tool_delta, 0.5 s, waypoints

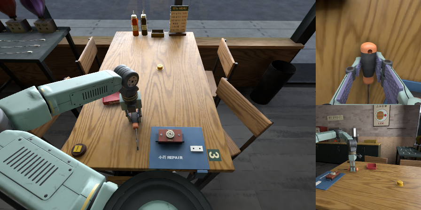R -111 577 406, 0 100 0, 98 0 18, 32. Base. Head 0 50. Camera 597, 0 77 64, 100 0 0

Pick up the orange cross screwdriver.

R502495439500499532468
